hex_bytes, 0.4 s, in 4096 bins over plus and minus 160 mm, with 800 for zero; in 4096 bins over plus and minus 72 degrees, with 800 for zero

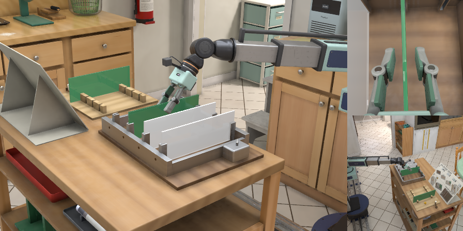R -21 576 1429, -53 76 -39, -59 0 80, 30. Base. Camera 688, 1 39 92, 100 -1 0

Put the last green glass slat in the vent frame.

98796C513800800800AFF800800800
